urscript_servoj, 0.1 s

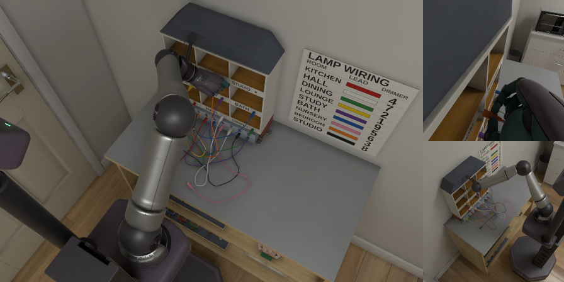R joints 1 40 39 83 106 -79 -23, 644 96 301, 50 0 -86, 1 -100 1, 0, tips 18 36 106, 19 56 108, 6 45 63, -10 43 55, -22 42 51. Torso joints 734. Base. Camera -88 -370 1327, 43 30 -85, 51 -86 -5
servoj([0.0228, 0.7019, 0.6789, 1.4524, 1.8568, -1.3750, -0.4090])
rq_move(255)
set_thumb([0.018, 0.036, 0.106])
set_index([0.019, 0.056, 0.108])
set_middle([0.006, 0.045, 0.063])
set_ring([-0.010, 0.043, 0.055])
set_little([-0.022, 0.042, 0.051])
set_torso([0.734])
set_base([0.000, 0.000, 0.0000])

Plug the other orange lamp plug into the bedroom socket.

servoj([0.0202, 0.7043, 0.6800, 1.4346, 1.8589, -1.3815, -0.4229])
set_thumb([0.021, 0.052, 0.097])
set_index([0.022, 0.040, 0.097])
set_ring([-0.011, 0.043, 0.055])
